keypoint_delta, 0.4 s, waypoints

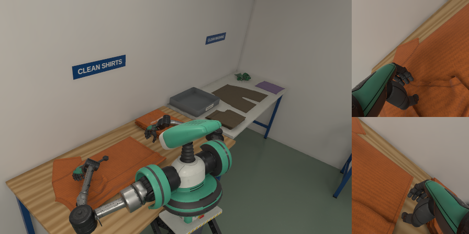R -56 1045 1418, -1 100 0, -78 -1 63, 42, tips 15 18 125, 21 75 125, 4 75 125, -12 76 122, -28 78 109. L -403 1125 1069, -1 100 -1, 77 0 -64, 36, tips 15 -21 124, 21 -72 125, 4 -72 125, -12 -73 122, -28 -76 109. Base. Camera 1964, 6 51 86, 99 -11 0

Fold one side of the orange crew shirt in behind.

R500500500503500497496500503t500499500i500501500m500500500r500500500l500500500 L500518498t500499500i500500500m500500500r500500500l500500500 B500500500
